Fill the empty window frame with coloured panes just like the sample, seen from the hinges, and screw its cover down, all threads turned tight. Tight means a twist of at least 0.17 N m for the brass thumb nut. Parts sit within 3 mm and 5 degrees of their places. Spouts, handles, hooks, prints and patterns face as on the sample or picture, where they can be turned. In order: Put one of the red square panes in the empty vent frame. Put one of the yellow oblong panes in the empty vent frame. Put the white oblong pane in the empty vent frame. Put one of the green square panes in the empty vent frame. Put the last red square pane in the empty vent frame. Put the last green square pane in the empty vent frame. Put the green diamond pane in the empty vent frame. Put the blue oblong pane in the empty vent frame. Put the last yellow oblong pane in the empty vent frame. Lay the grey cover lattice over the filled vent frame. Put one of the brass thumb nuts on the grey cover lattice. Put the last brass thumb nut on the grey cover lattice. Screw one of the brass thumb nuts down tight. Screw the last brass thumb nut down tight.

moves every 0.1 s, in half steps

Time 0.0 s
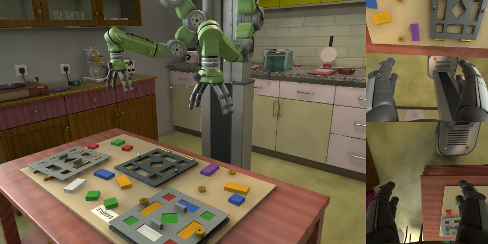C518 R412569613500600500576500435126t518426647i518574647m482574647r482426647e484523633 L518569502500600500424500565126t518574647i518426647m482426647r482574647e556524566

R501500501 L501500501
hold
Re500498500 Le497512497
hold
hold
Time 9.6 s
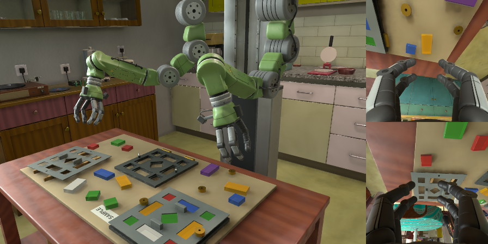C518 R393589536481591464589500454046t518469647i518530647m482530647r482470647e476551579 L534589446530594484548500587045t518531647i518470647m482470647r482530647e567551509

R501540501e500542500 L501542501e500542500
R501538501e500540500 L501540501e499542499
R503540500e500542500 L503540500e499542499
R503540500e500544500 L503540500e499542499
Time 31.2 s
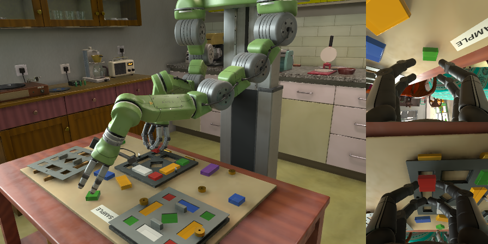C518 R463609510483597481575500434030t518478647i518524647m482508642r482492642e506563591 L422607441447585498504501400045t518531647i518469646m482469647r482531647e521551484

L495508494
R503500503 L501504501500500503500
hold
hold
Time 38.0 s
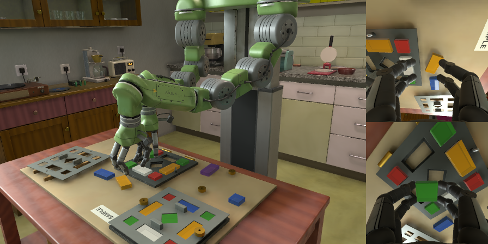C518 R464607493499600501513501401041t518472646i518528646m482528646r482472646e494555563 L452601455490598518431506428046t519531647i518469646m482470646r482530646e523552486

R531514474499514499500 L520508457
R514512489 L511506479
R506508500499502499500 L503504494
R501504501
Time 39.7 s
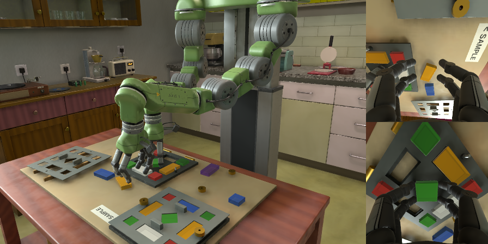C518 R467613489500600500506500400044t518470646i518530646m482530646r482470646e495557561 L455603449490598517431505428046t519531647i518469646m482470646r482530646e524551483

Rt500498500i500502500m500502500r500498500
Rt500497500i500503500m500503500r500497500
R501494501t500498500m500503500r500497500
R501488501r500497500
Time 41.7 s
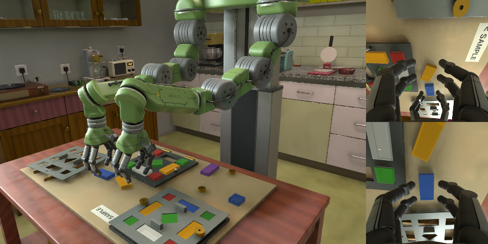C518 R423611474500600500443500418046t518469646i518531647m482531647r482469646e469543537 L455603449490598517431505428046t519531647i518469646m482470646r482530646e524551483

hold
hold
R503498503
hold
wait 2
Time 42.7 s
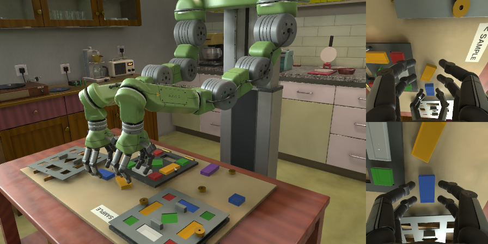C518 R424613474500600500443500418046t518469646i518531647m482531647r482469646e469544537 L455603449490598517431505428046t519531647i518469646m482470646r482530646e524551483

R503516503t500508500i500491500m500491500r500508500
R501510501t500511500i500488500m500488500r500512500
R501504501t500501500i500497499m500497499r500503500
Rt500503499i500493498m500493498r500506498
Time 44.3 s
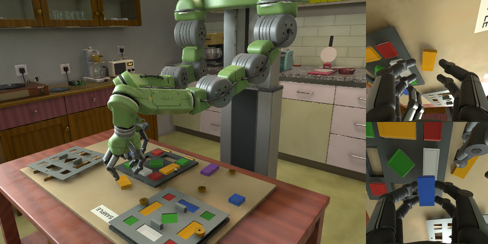C518 R450606488499600499438499421030t518476646i518522646m482522646r482476646e486548554 L445607458485595528414501449046t519531647i518469646m482470646r482530646e520549483

R610500556501506499500e556542565 L484520518504514507500e487482495
R609500554501508499500 L494512505501506504500
R600506551 L503510503
R585508544501506499500
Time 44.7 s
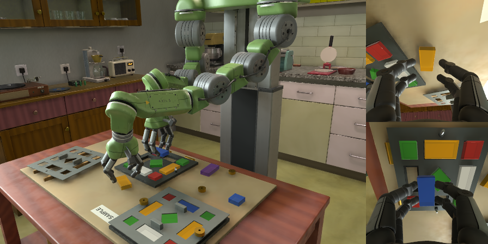C518 R472606499499600499435499424030t518476646i518522646m482522646r482476646e498554570 L444609459484594530412500453046t519531647i518469646m482470646r482530646e518547483

R563514532
R540516520
R518514508
R506510503
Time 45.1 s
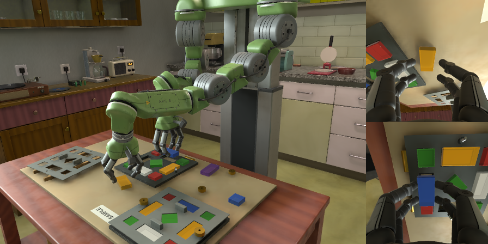C518 R479609502499600500434499425030t518476646i518522646m482522646r482476646e501554576 L444609459484594530412500453046t519531647i518469646m482470646r482530646e519547483

R501506501501500499500
hold
hold
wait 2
R501502501500502500500
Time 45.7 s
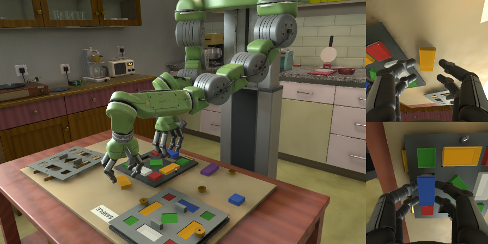C518 R479610502500600500434500425030t518476646i518522646m482522646r482476646e501555576 L444609459484594530412500453046t519531647i518469646m482470646r482530646e519547483

R503508500
R503512500e499518499 Le499496499
R501514501t500507497i500490497m500490497r500511496e499520499
R501510501t500502499i500497499m500497499r500504499e499518499 L501502501e499496499
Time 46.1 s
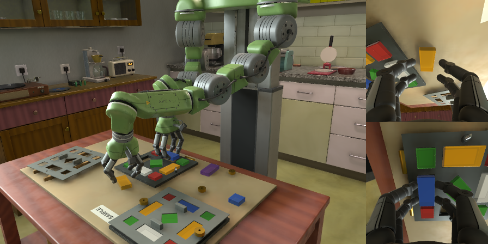C518 R479613502500600500433500426030t518476646i518522646m482522646r482476646e501557576 L444609459484594530412500453046t519531647i518469646m482470646r482530646e519547483

R501506501t500499500i500501500m500501500r500499500e499508499 L501508501e497498497
Rt500499500i500501500m500501500r500499500e499506499 L503514500e497496497
Rt500498500i500501500m500501500r500498500 L503518500t500497500i500503500m500502500r500498500
Rt500498500i500502500m500502500r500498500 L504516502t500492500i500508500m500508500r500492500
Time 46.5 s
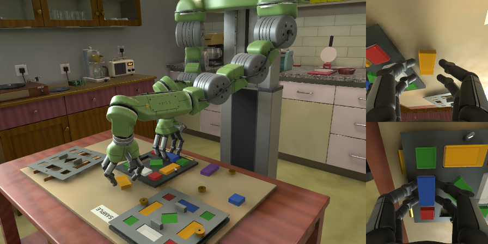C518 R479613502500600500433500426034t518474646i518524646m482524646r482474646e501559575 L444612459484594530412500453045t519531647i518470646m482470646r482530646e518547482

Rr500498500 L503510503t500488500i500512500m500511500r500489500
R501490501 L501504501t500498500i500503500m500503500r500497500
R501480501500502500500e500500497 L501500501t500496498i500508498m500507498r500493498e497494497
R499468501i500502500m500502500e497502494 Lt500492497i500514495m500511496r500489496
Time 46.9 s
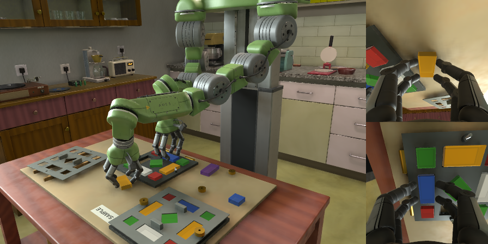C518 R479612502500600500433500426037t518472646i518525646m482526646r482473646e501559575 L444614459484594530412500453032t519524646i518476647m482478646r482522646e518547482

R490460501500504500500t500497501i500505501m500505501r500496501e496498490 Lt500489496i500516494m500513495r500487495
R470464501500514500500t500491501i500511501m500510501r500491501e491500484 L503488503t500487497i500517495m500511497r500489497
R446472501500526500500t500486500i500515500m500515500r500486500e484498480 L503476503500498500500
R416484502500538500500t500483500i500517500m500517500r500483500e475496474 L503464506500494500500e506504503
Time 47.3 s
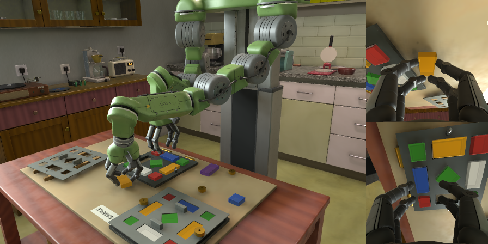C518 R472604502500600500426500433055t518464647i518535647m482535647r482465647e499558573 L444612460484594530412500453030t519523646i518477646m482492642r482508642e519547483

R394494504500546500500t500483500i500518500m500518500r500482500e464492468 L504456510500490500500t500488496e511512509
R381500505501552501500t500483500i500519500m500519500r500481500e456488465 L508462520500476500500e521528519
R374498503500556503500t500484500i500517500m500517500r500483500 L510468531500458500500
R374498503500556503500 L517484547501442499500
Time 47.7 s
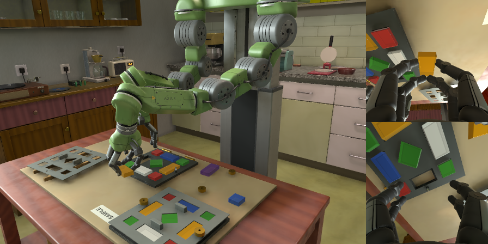C518 R448604502501600500406501465100t518442647i518558647m482558647r482442647e490556565 L445604463478594526422499437030t519523647i518477646m482492642r482507642e524553488

R374498503500556503500 L520494556501430499500
R374498503500556503500 L519498561501424499500
R374498503498556504500 L518498560501424501500
R374498503498556504500 L518500560501424501500
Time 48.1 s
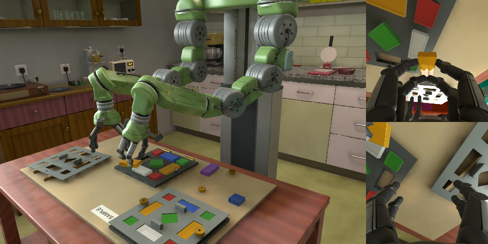C518 R420604503501600500400501506110t518437647i518563647m482563647r482437647e474551557 L448603475468594511466499406030t519523647i518477646m482492642r482507642e536564501

R375498502500556503500 L517500559501424499500
R381500502500554503500e415468468 L515500560501424499500
R391502501498548504500e420472474 L515500560501424501500e512510524
R416506502498536504500 L517498561501422501500
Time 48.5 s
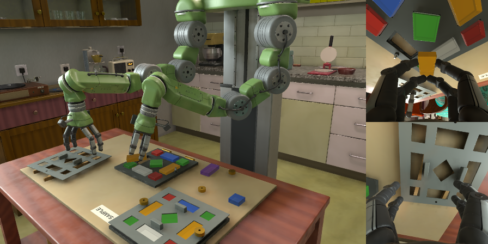C518 R395605504502600501410501543110t518437647i518563647m482563647r482437647e456543550 L451604487467594492521500402030t519523647i518477646m482492642r482507642e543569512

R445506500498524504500 L518496560500424500500
R476508501498514504500 L518502554501430499500
R493504498 L514504544503440500500
R501502499 L510506531501458501500
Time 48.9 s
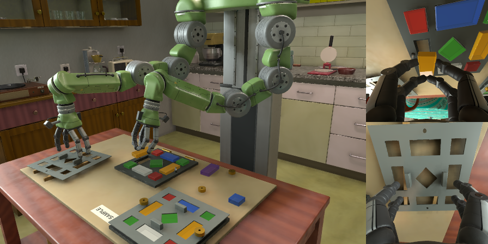C518 R387606504500600500416500554110t518437647i518563647m482563647r482437647e450541549 L454604498475594477567500425030t519523647i518477646m482492642r482507642e544568519

L507508519500474500500
L504510507
R503498500500500500500 L503506503
hold
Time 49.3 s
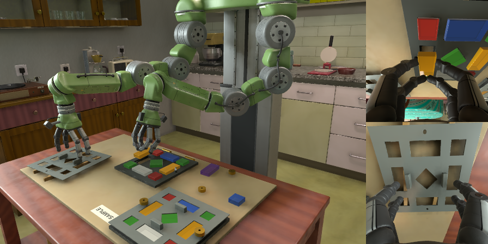C518 R387606504500600500416500554110t518437647i518563647m482563647r482437647e450541549 L455606500478594474575500434030t519523647i518477646m482492642r482507642e544568520

hold
hold
hold
L501498501500498500500
hold
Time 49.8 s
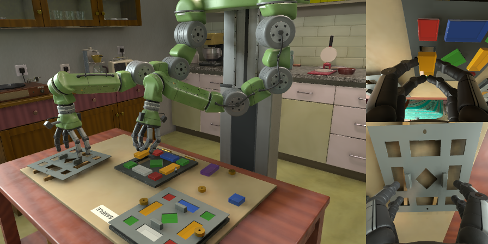C518 R387606504500600500416500554110t518437647i518563647m482563647r482437647e450541549 L455606501478594474575500434030t519523647i518477646m482492642r482507642e544568520

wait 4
L504498499
hold
hold
hold
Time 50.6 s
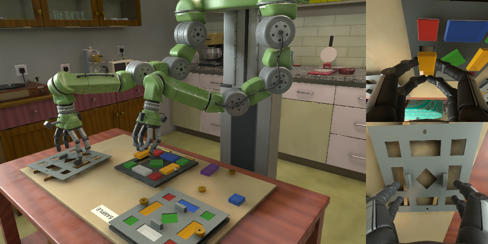C518 R387606504500600500416500554110t518437647i518563647m482563647r482437647e450541549 L455606501478594474575500434030t519523647i518477646m482492642r482507642e544568520

R504502499 L503506500496502504500t500483493i500526489m500508496r500492496
R504508499 L504512499493502507500t500478490i500533485m500514492r500486492
R504514499 L504518499493502507500m500514493r500486493
R504518499t500504500i500498500m500498500r500502500 L504522499496502504500t500481494i500527490m500511495r500489495
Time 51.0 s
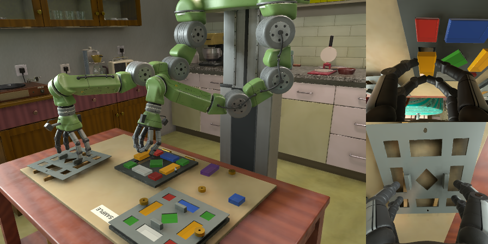C518 R387608504500600500416500554110t518437647i518563647m482563647r482437647e450542548 L455609500474592471574500433029t519522646i518477646m482494640r482505640e546570521

R503516500t500510500i500493500m500493500r500507500 L503518500t500494499i500510498m500504499r500496499
R503512500t500512500i500489500m500489500r500511500 L501510501499500501500t500501500i500499500m500499500r500501500
Rt500509500i500489500m500489500r500511500 L503504500t500502500m500498500r500502500
R504500502t500499500i500501500m500496500r500504500 Li500498500m500498500r500502500
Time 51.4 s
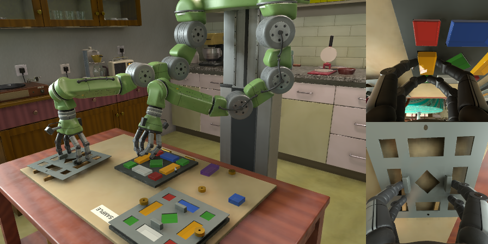C518 R387611503500600500416500554093t518446647i518555647m482553647r482447647e450543548 L455611500473592470574500433032t519524647i518476646m482493641r482507641e547571521

Rt500493500m500496500r500504500 Lt500502500i500498500m500498500r500502500
Rt500504501i500487501m500489500r500511500 L503500500t500506499i500494500m500491501r500509501
Rt500517500i500469498m500473497r500527497 L503492500t500507500i500493501m500485504r500515504
R503496500t500527498i500459494m500464493r500536493 L503478500i500492500m500485504r500516504
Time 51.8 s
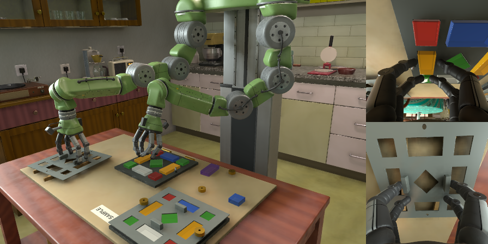C518 R387612504500600500416500554091t518445647i518552647m482540647r482460647e450543548 L455611500473592470574499433042t519529646i518471646m482485643r482515643e547571521

R503490500i500464495m500475495r500525495 L501462499500498500500t500500501i500498500m500488503r500512503
R503480500t500517500i500475498m500498501r500502501 L503454494500496500500t500497500i500503500m500496502r500504502
R503470500t500512500i500482499m500514504r500485504e500494500 L515460483503486497500t500495500i500505500
R506466500500498500500t500508501i500487500m500519504r500481504e497496497 L534468468504474496500t500495500i500505500
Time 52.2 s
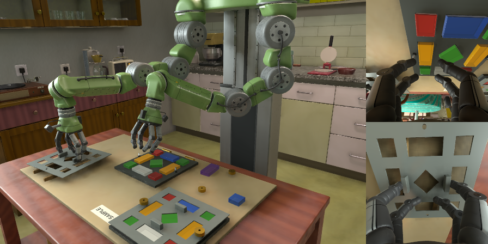C518 R387609504500600500416500554091t518445647i518552647m482523645r482476645e451542548 L456603498476592469577499437041t519528647i518471647m482475646r482525646e545568520

R516468499500492500500t500505501i500490500m500517502r500483502e508498500 L555482451507460496500t500499500i500501500m500501500r500499500e509496486
R534474495500484500500t500503501i500492501m500513501r500487501 L575494437509450497500t500494498i500509498m500509498r500491498
R564486492500470500500t500503500i500495500m500509500r500491500 L586498428510444496500t500499500i500502500m500500501r500500501
R590492487500454500500t500502500i500496500m500507500r500493500 L589498422510442496500m500498500r500502500
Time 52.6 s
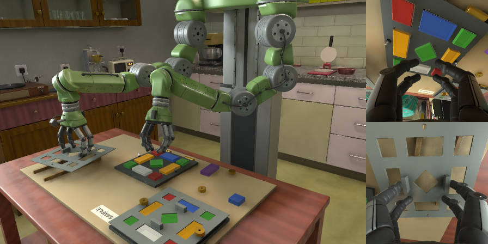C518 R394604502500600500410500543093t518444647i518553647m482541647r482458647e456544550 L470601486488594469594501466030t519523646i518477646m482479646r482521646e550567517

R614498486500442500500t500501500i500497500m500505500r500495500 L590500418510442496500m500496501r500504501
R628498484500434500500i500498500m500504500r500496500 L592498416511442498500
R634498481501432499500t500501500m500503500r500497500 L595498417511440500500
R635502483501430499500t500507500i500498500m500503500r500497500 L597500414511440500500
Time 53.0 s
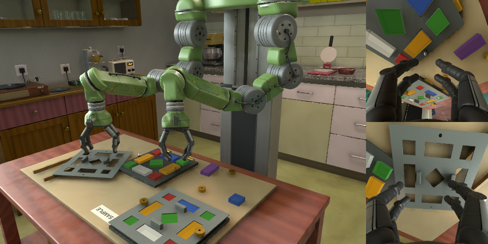C518 R419603499499600499400499498091t518445647i518551647m482547647r482453647e473551554 L490601468502597476600501509033t519525647i518475646m482475647r482525647e557564512

R634504481501430499500e567530519 L603500411511442500500
R634504481503430497500t500505500 L609500411510442502500
R629502483502434496500 L613498416508442503500
R624502485500436497500 L617498417507442504500e526492478
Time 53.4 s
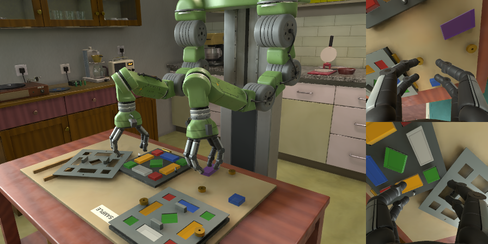C518 R447604495499600500413499450083t518451647i518550647m482548647r482451647e487557559 L513601449508599487586500551033t519525647i518475646m482475647r482525647e563560507

R602504489500446497500 L623498423507442504500e528498477
R575506492501460499500 L625498429507442507500
R544508494501478499500 L627498433505442509500
R520510498500490497500 L625500443504444507500
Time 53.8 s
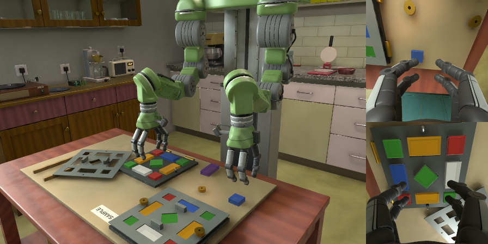C518 R464605492499600500433499426083t518451647i518550647m482548647r482451647e494559562 L540601433506600496557500582033t519525647i518475646m482475647r482525647e569559502

R506510500 L617502453504446507500
R501508501 L606502464501450507500
L580506480500462506500
L554508493500474503500
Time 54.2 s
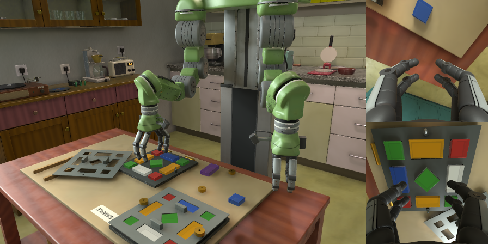C518 R465606492500600500434500425083t518451647i518550647m482548647r482451647e494559562 L562602425500600500524500597033t519525647i518475646m482475647r482525647e575557499

L530508505500488500500
L511504512499496499500e503512509
L501500510
hold
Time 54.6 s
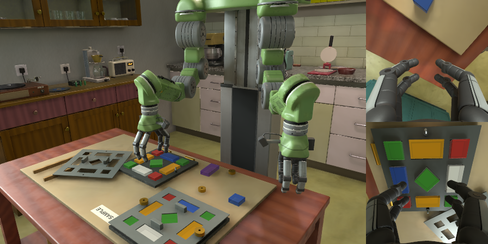C518 R465607492500600500434500425083t518451647i518550647m482548647r482451647e494560562 L566604426500600500518500598033t519525647i518475646m482475647r482525647e576559501

hold
hold
hold
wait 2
R497500506 L498500504
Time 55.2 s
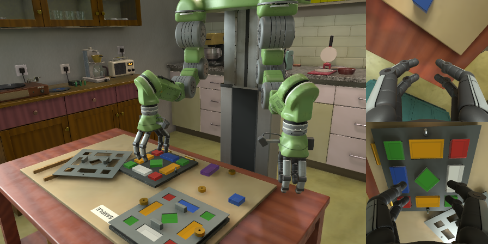C518 R465606492500600500434500425083t518451647i518550647m482548647r482451647e494560562 L566603426500600500518500598033t519525647i518475646m482475647r482525647e576559501

L497500506
L498498504
hold
hold
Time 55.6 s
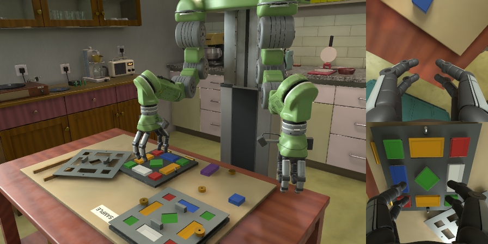C518 R464607492500600500434500425083t518451647i518550647m482548647r482451647e494560562 L565604427500600500518500598033t519525647i518475646m482475647r482525647e576559501

R489498502500506500500t500497500i500503500m500504500r500496500
R472494505500516500500t500491500i500509500m500510500r500491500
R446490510500530500500t500487500i500513500m500514500r500487500
R422490513500542500500
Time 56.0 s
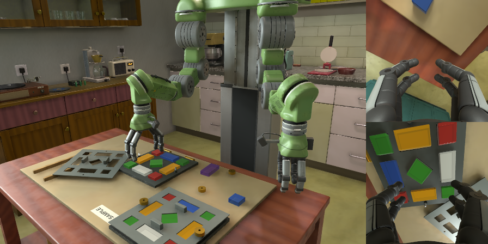C518 R456605494501600500423500437104t518440647i518560647m482560647r482441647e491559561 L565604427500600500518500598033t519525647i518475646m482475647r482525647e576559501

R402492515499552501500
R388492518500558503500
R383494519501562501500
R385498518500562500500
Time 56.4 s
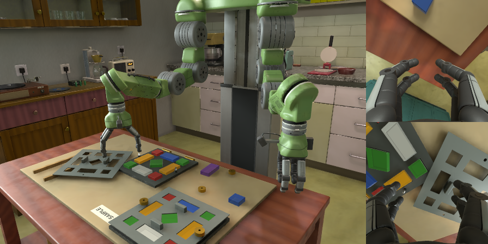C518 R432604497501600501403501475109t518437647i518563647m482563647r482438647e481554557 L565603427500600500518500598033t519525647i518475646m482475647r482525647e576559501

R391502518499560501500
R400502517500554503500
R423506515500542503500
R449508510500528503500
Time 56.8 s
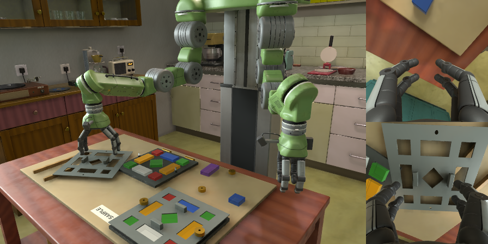C518 R413606500501600500401501511109t518437647i518563647m482563647r482438647e469550553 L565603427500600500518500598033t519525647i518475646m482475647r482525647e576559501

R474508505500514503500
R491504503
R501502501499502501500
hold
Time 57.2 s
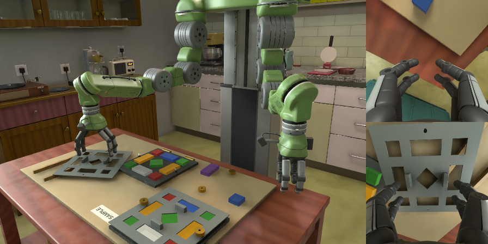C518 R411607500500600500401500515109t518437647i518563647m482563647r482438647e467550552 L565603427500600500518500598033t519525647i518475646m482475647r482525647e576559501

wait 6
R501498501
hold
hold
R500504500501498501500
R500508500
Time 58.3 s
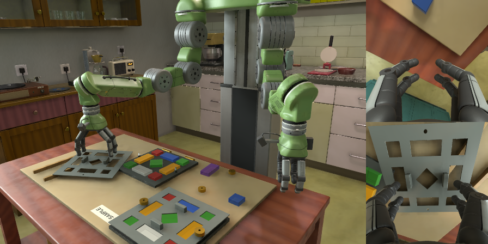C518 R411607500500600501401500515109t518437647i518563647m482563647r482438647e467550552 L565603427500600500518500598033t519525647i518475646m482475647r482525647e576559501

R500514500500500503500
R501518501500500503500t500504500i500498500m500498500r500501500
R503516503501500501500t500509500i500492500m500493500r500507500
R501510501t500512500i500489500m500489500r500510500
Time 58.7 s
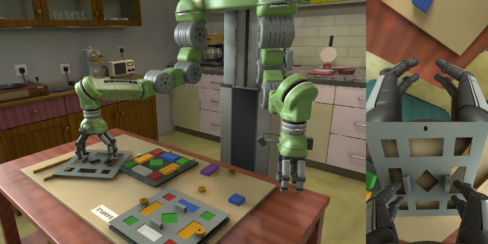C518 R411611500498600501401498515102t518442647i518560647m482560647r482440647e468552552 L565603427500600500518500598033t519525647i518475646m482475647r482525647e576559501

Ri500489500m500489500r500510500
Rt500497500i500501500m500496500r500503500
Rt500493500i500501500m500496500r500504500
Rt500500501i500493501m500494500r500506500
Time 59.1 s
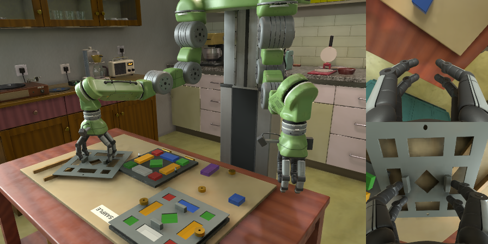C518 R411611500498600501401498515099t518442647i518556647m482550647r482449647e468552552 L565603427500600500518500598033t519525647i518475646m482475647r482525647e576559501

Rt500514501i500476500m500479499r500521499
R501498501t500526499i500462496m500467495r500533495
R501492501t500527498i500462494m500468494r500532494
R501482501t500521499i500469497m500487498r500513498
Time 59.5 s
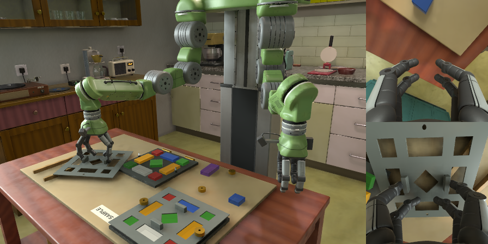C518 R411611500498600501401498515090t518446647i518552647m482518643r482482643e468552552 L565603427500600500518500598033t519525647i518475646m482475647r482525647e576559501

R501472501t500514500i500478499m500508503r500492503
R504468502500498500500t500510500i500484499m500518504r500482504
R516470499500492500500t500507501i500488500m500519503r500481503
R533476497499482499500t500505501i500491500m500515501r500485501
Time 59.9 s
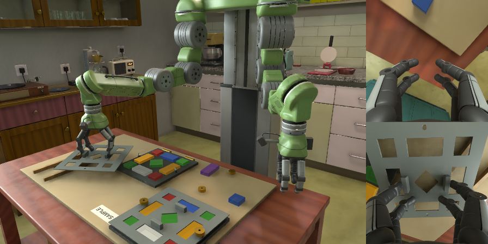C518 R413605499498600501401498511092t518445647i518552647m482535647r482464647e469550552 L565603427500600500518500598033t519525647i518475646m482475647r482525647e576559501

R565486493499466499500t500503500i500493500m500511500r500489500
R597494489500450500500t500503500i500495500m500508500r500492500
R622498487500436500500t500502500i500496500m500506500r500494500
R636498484500428497500t500502500i500497500m500505500r500495500
